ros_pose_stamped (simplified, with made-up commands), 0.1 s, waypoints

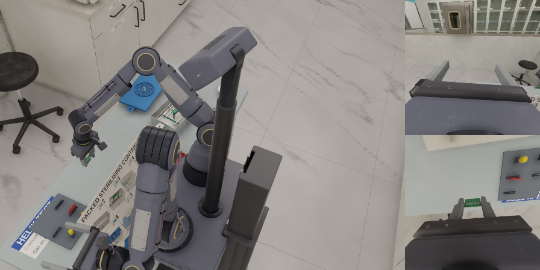R 489 3 153, 4 0 -100, 1 100 0, 39. L 249 415 418, 99 15 -7, 14 -98 -10, 110. Base. Camera -220 701 1421, 22 -61 -76, -91 -40 6
right_pose: {position: {x: 0.4886, y: 0.0028, z: 0.1532}, orientation: {x: 0.003, y: 1.000, z: 0.001, w: 0.020}}
right_gripper: {position: 0.0392}
left_pose: {position: {x: 0.2493, y: 0.4152, z: 0.4182}, orientation: {x: -0.731, y: -0.020, z: -0.676, w: 0.085}}
left_gripper: {position: 0.1100}
base: {forward: 0.0000, left: 0.0000, turn_left: 0.000}

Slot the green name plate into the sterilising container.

right_pose: {position: {x: 0.4699, y: -0.0490, z: 0.1596}, orientation: {x: 0.000, y: 1.000, z: 0.000, w: 0.018}}
right_gripper: {position: 0.0355}
left_pose: {position: {x: 0.2493, y: 0.4153, z: 0.4181}, orientation: {x: -0.731, y: -0.020, z: -0.677, w: 0.085}}
base: {forward: -0.0005, left: -0.0007, turn_left: 0.000}
